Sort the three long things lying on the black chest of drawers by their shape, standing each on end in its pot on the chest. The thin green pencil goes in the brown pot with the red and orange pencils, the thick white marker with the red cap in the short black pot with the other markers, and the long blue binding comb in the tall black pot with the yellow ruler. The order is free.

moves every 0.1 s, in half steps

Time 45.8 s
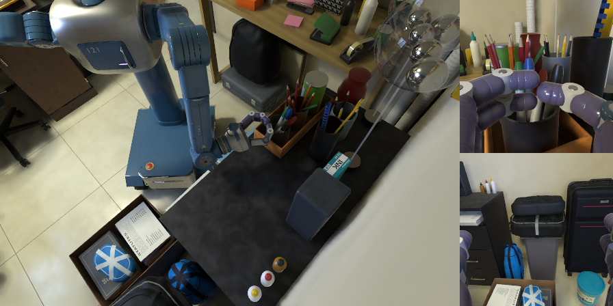C560 R253664342577506437437501423126t500425646i512574647m488574647e250626444 L519675376591489539540507409000t500509629i512494631m488494630e466608392

L487496500t500513501i500485500m500485501
L477488493503500500500t500508500
L464482488
L455474485i500497500
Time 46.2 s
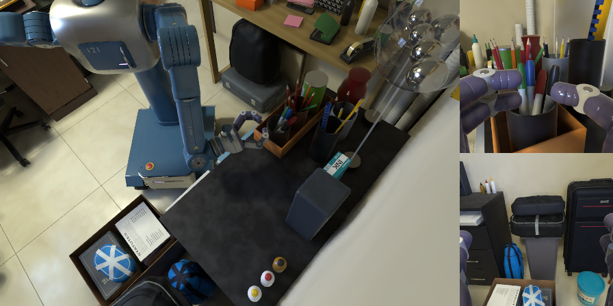C560 R253664342577506437437501423126t500425646i512574647m488574647e250626444 L513673373591488539540509409025t500522630i512480631m488479631e461606391

L451470483
L455472485
L464476488
L475482492
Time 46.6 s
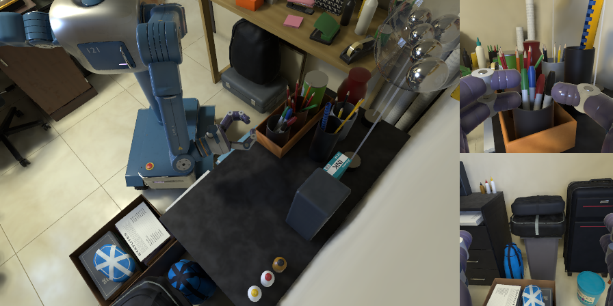C560 R253664342577506437437501423126t500425646i512574647m488574647e250627444 L504667369591488539540509409026t500522630i512479631m488479631e451603390

L485488497
hold
hold
hold
L500498503
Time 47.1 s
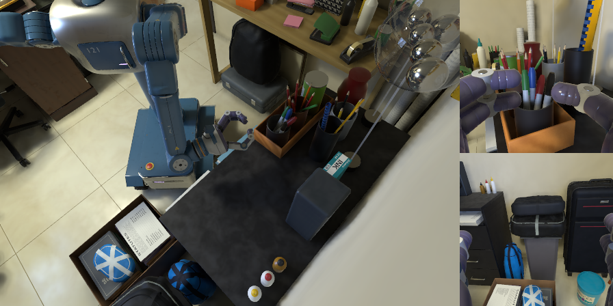C560 R253664342577506437437501423126t500425646i512574647m488574647e250626444 L502667369591488539540509409026t500522630i512479631m488479631e449602391

hold
hold
hold
hold
